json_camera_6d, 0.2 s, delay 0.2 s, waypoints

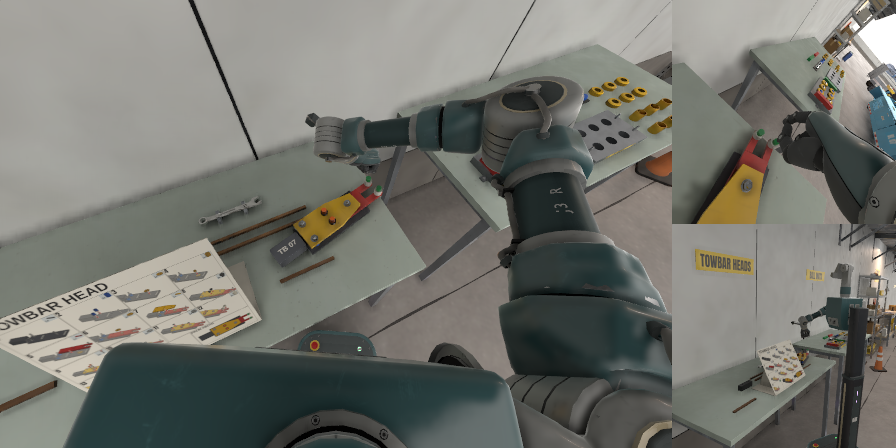R 66 -152 707, 1 46 89, 80 -54 27, 0, tips 33 78 94, 29 110 121, 5 40 64, -10 38 59, -22 38 54. Base. Head 4 62. Camera 732, 0 -46 -89
{"arm": {"position": [0.066, -0.152, 0.707], "rotation": [-0.600, -0.707, 0.374, 0.800, -0.535, 0.272], "gripper": 0.000, "thumb": [0.033, 0.078, 0.094], "index": [0.029, 0.110, 0.121], "middle": [0.005, 0.040, 0.064], "ring": [-0.010, 0.038, 0.059], "little": [-0.022, 0.038, 0.054]}, "base": [0.000, 0.000, 0.000], "head": [0.069, 1.091]}

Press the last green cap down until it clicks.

{"arm": {"position": [0.078, -0.145, 0.674], "rotation": [-0.600, -0.707, 0.375, 0.800, -0.534, 0.273], "gripper": 0.000, "thumb": [0.033, 0.078, 0.094], "index": [0.028, 0.110, 0.121], "middle": [0.005, 0.040, 0.064], "ring": [-0.010, 0.038, 0.059], "little": [-0.022, 0.037, 0.055]}, "base": [0.000, 0.000, 0.000], "head": [0.068, 1.091]}
